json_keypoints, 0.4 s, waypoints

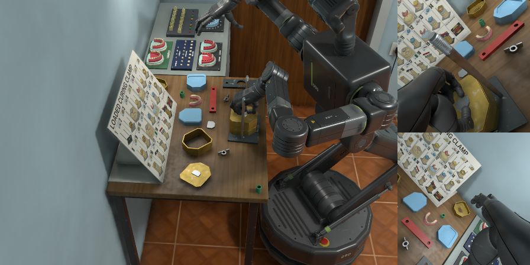R 350 -362 282, 0 1 -100, 98 -18 0, 96, tips 14 -36 107, 21 130 107, 4 130 109, -13 130 105, -31 124 85. L 357 -114 75, -2 1 -100, -86 51 2, 9, tips 17 -29 108, 18 -62 109, 6 -45 63, -10 -43 56, -22 -42 51. Base. Camera 947 1007 1219, -24 -67 -70, -93 37 -3
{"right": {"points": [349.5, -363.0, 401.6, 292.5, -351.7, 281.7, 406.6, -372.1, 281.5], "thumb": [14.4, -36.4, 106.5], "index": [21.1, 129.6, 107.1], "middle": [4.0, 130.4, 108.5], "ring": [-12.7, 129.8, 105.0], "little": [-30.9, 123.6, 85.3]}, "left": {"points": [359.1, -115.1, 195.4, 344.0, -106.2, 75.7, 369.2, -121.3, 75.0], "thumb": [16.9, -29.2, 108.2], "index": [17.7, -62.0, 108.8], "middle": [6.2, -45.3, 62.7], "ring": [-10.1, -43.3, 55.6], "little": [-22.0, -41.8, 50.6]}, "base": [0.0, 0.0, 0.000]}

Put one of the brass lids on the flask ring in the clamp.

{"right": {"points": [349.3, -363.0, 401.7, 292.2, -351.7, 281.8, 406.4, -372.1, 281.6], "thumb": [14.7, -36.6, 106.2], "index": [20.8, 129.3, 107.5], "middle": [3.5, 130.8, 108.8], "ring": [-12.9, 130.9, 104.2], "little": [-31.2, 125.0, 83.3]}, "left": {"points": [358.7, -115.5, 195.6, 341.1, -105.0, 76.0, 371.4, -123.1, 75.2], "thumb": [16.8, -23.9, 107.5], "index": [17.2, -67.4, 108.5], "middle": [6.3, -44.8, 64.6], "ring": [-10.1, -42.5, 57.6], "little": [-21.8, -41.3, 52.1]}}
